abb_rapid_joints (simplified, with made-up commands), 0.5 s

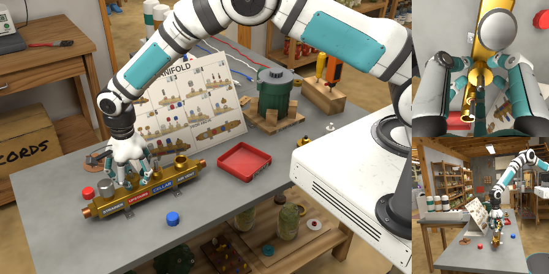R joints -42 57 77 0 46 83, 531 428 101, 0 -1 -100, 75 -66 0, 48, tips 0 -32 147, 30 -10 147, 19 26 147, -19 26 147, -30 -10 147. Torso joints 783. Base. Camera -231 634 783, 70 -41 -59, -53 -85 -4
MoveAbsJ [-42.2,57.2,76.9,-0.1,46.1,83.3], v10, fine, tool0;
g_MoveTo 47.9;
Set_thumb [0.0,-32.0,146.6];
Set_index [30.1,-10.0,146.7];
Set_middle [18.8,25.6,146.7];
Set_ring [-18.9,25.9,146.6];
Set_little [-30.2,-9.7,146.7];
Set_torso [782.7];
Set_base [0.0,0.0,0.0];

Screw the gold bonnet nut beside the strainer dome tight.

MoveAbsJ [-42.3,57.2,77.0,-0.1,46.0,83.3], v10, fine, tool0;
g_MoveTo 24.0;
Set_thumb [0.0,-27.3,146.8];
Set_index [26.3,-8.8,147.0];
Set_middle [15.6,21.7,147.0];
Set_ring [-13.4,18.5,146.7];
Set_little [-25.3,-8.2,147.0];
